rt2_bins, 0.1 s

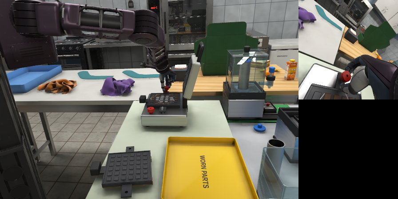R 577 -32 960, 0 1 -100, 84 55 1, 34, tips 12 16 104, 20 63 105, 5 63 105, -8 33 55, -18 32 50. Base. Camera 35 -906 1335, 42 82 -39, 88 -48 -7

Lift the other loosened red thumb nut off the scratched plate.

0 128 128 128 128 128 128 149 128 128 128 128 128 128 128 128 128 128 128 128 128 128 128 128 128 128
